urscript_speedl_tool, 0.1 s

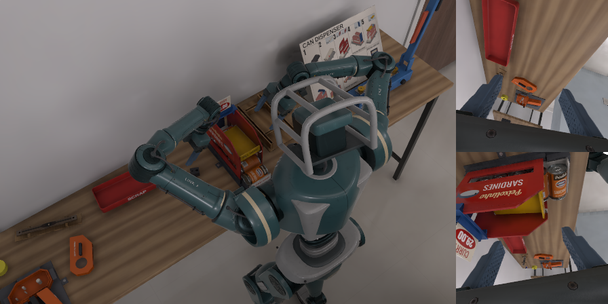R 81 1277 1050, -49 86 -17, 56 16 -81, 79. L -204 1274 904, -48 86 -18, 56 15 -81, 78. Base. Camera 1582, -3 82 58, 100 4 0

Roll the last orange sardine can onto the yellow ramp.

halt
